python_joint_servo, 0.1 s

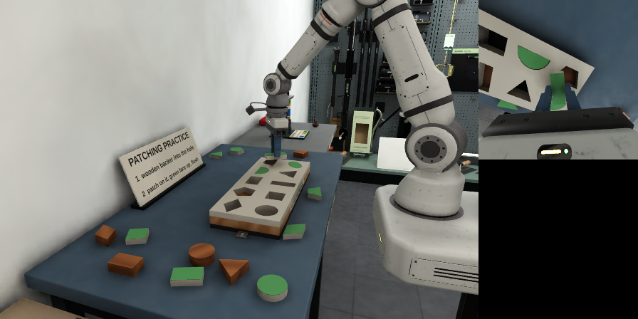R joints 24 21 116 0 43 -51, 479 -190 92, 0 0 -100, 45 -89 1, 25. Torso joints 572. Base. Camera 294 863 420, 27 -91 -32, -96 -28 -1
arm.servo_j([0.423, 0.365, 2.023, -0.004, 0.747, -0.884])
arm.gripper.move(0.025)
torso.move(0.572)
base.move(0.000, 0.000, 0.000)

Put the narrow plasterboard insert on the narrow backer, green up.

arm.servo_j([0.327, 0.298, 2.129, -0.006, 0.711, -0.620])
arm.gripper.move(0.022)
